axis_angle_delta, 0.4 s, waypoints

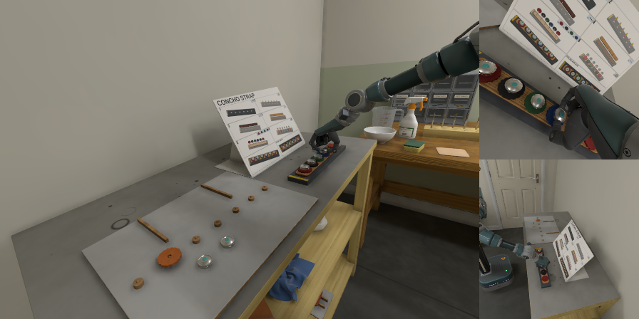R 401 -648 30, 0 0 -100, 98 -21 0, 14, tips 17 27 107, 18 66 108, 6 45 62, -10 42 56, -22 42 51. Base. Camera 283 194 352, 47 -80 -37, -88 -47 -9

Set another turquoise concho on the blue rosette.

position: 0.0 0.1 -0.5; gripper: 0.0; thumb: 0.1 0.4 -0.3; index: 0.1 -0.7 -0.3; middle: 0.0 0.0 0.0; ring: 0.0 0.0 0.0; little: 0.0 0.0 0.0
base: 0.0 0.0 0.0
